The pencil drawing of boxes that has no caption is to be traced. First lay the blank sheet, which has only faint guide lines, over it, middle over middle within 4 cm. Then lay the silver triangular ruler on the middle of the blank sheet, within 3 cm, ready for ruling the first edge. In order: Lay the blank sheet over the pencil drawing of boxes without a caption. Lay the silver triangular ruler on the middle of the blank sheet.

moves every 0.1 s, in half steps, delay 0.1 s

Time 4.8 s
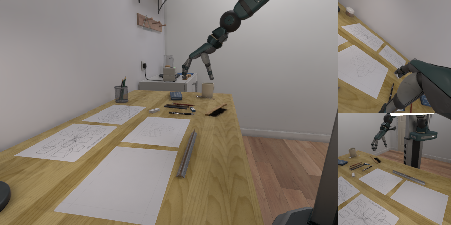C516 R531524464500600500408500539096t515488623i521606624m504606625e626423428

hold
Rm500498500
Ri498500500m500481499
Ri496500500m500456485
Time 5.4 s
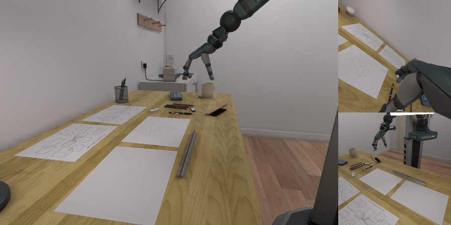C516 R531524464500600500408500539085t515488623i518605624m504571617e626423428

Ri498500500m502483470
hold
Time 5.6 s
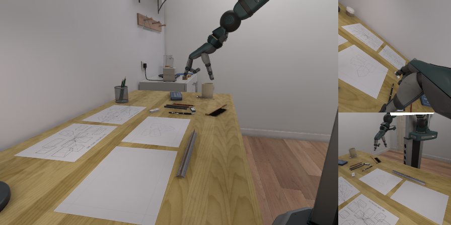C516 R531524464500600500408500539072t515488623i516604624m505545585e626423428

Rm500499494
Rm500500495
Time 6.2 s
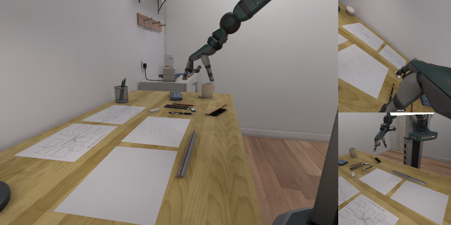C516 R531527464500600500408500539072t515488623i516605624m506544574e626424428

R500552500e496546501
R500550500e496544501
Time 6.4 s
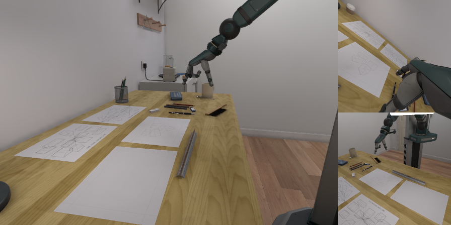C516 R531532464500600500408500539072t515488623i516605624m506543574e626429428

R500542500e500540500
R500540500e500540500
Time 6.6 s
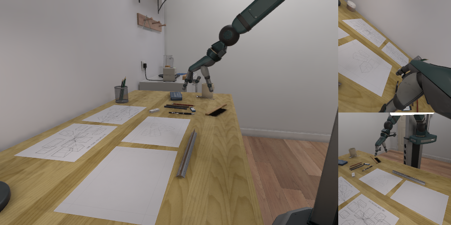C516 R531538464500600500408500539072t515488623i516605624m506543574e625434428

R500538500e500540500
R500536500e502538498
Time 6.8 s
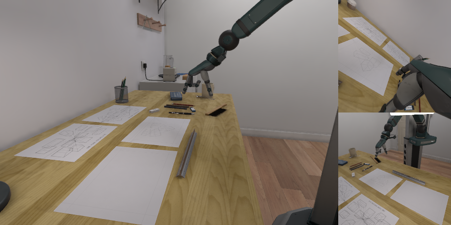C516 R531542464500600500408500539072t515488623i516605624m506543574e625438428

R500526498e507534497
R502512498e505520497
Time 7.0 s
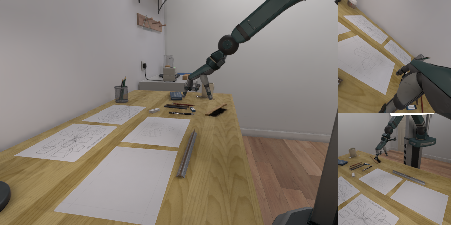C516 R531546464500600500408500539072t515488623i516605624m506543574e626443428

R500502500
hold
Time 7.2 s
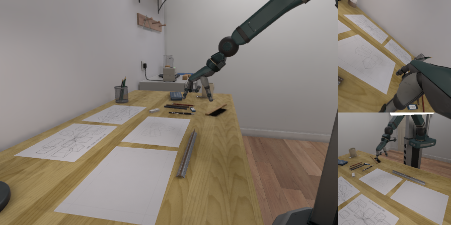C516 R531546464500600500408500539072t515488623i516605624m506543574e626445427

hold
hold
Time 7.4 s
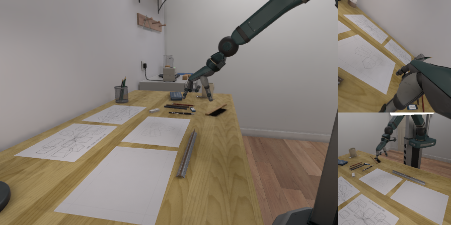C516 R531547464500600500408500539072t515488623i516605624m506543574e626445427

R494502489502496500500
R485504474502490500500t500501500i500499500
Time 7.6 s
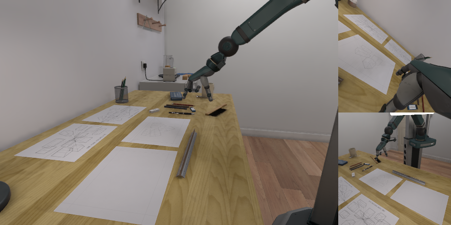C516 R531547464500600500408500539072t515488623i516605624m506543574e626445427

R473506454504484499500
R462508437508478500500t500502501i500499501
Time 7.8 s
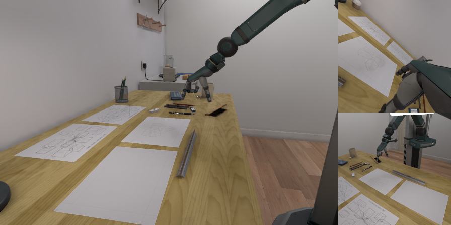C516 R528547461500600502406500535070t515489623i516604624m506543574e625445427

R451510420510470500500t500500501i500501500
R445512411510468500500i500499500
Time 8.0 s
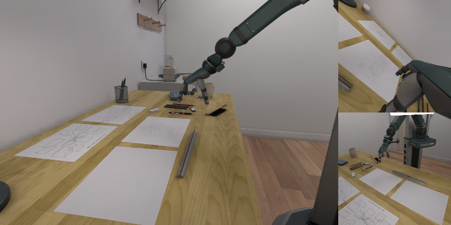C516 R525548455500600504404499528070t515489623i516605624m506543574e623446425

R442512404510468500500
R443512402512466500500t500503501i500498501
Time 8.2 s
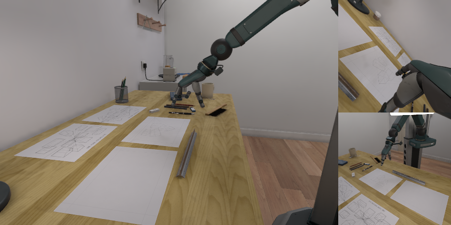C516 R518549444500600509401498514070t515489623i516604624m506543574e620449422

R443512402512466500500t500501500i499500500
R445512403510470502500t500501500
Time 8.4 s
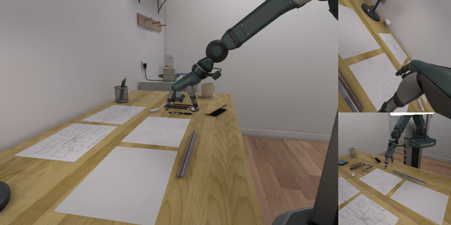C516 R511551434498599514400498500068t515491624i516603624m506543574e616451418

R445512403509470504500
R445512403511470504500i500499500
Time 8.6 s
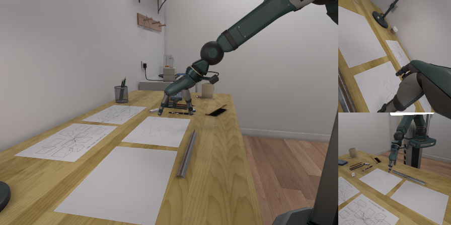C516 R505552424496598517401498489067t515491624i515603624m506543574e612455414

R444514405512470502500
R444516407512472502500
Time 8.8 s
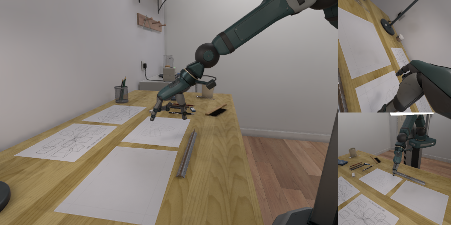C516 R499553414493598521403498478067t515491624i515602624m506543574e609459411

R448520407511472504500
R449524410509474506500
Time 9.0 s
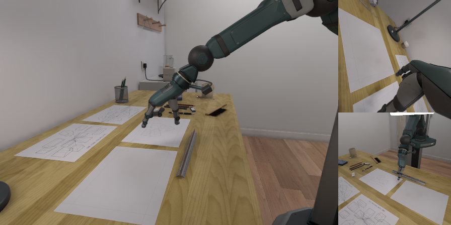C516 R493555404490597524406498467067t515491624i515602624m506543574e605464407

R452530417509476504500
R455534421509478504500
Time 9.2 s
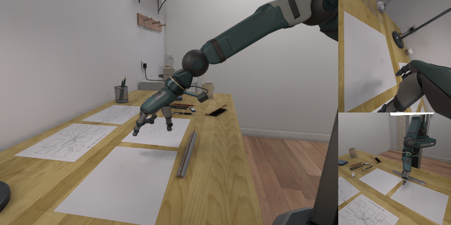C516 R487558395486595527409498458067t515491624i515602624m506543574e601470403

R460536428507480504500
R464534435507482506500
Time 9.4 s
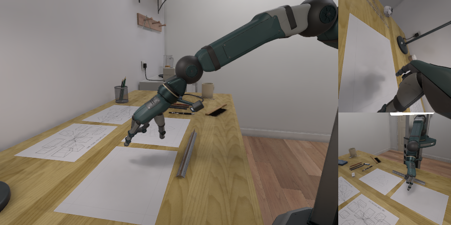C516 R482562387483594529413499451067t515491624i515602624m506543574e598478399

R473526452505486505500
R482516470504492503500
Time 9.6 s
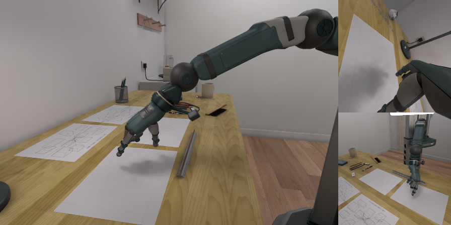C516 R478565381480593530416499445067t515491624i515602624m506543574e595485396

R493508484
hold
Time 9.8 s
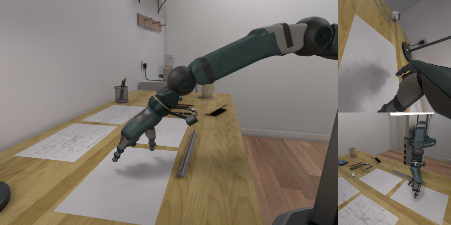C516 R477566378478593530418500443067t515491624i515602624m506543574e594490394

R500500498
hold
hold
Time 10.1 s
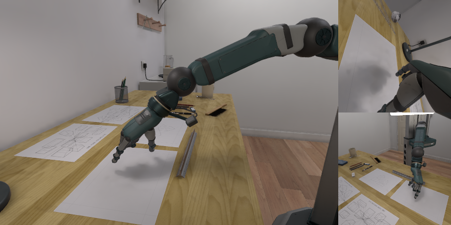C516 R477567378478593530418499443067t515491624i515602624m506543574e594491394

hold
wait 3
R500510502
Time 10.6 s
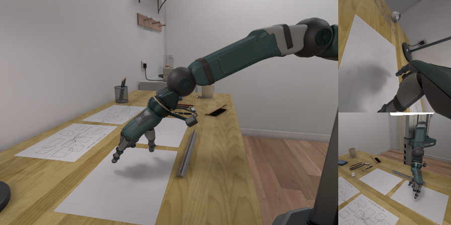C516 R477567378478593530418499443067t515491624i515602624m506543574e594491394

R497520504
R497528505
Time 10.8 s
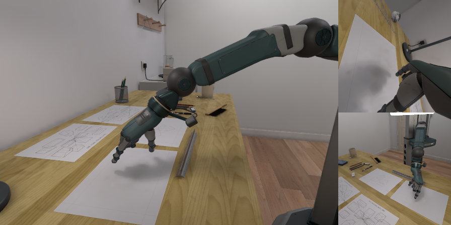C516 R477567378478593530418499443067t515491624i515602624m506543574e593491394

R499530504
R500528502
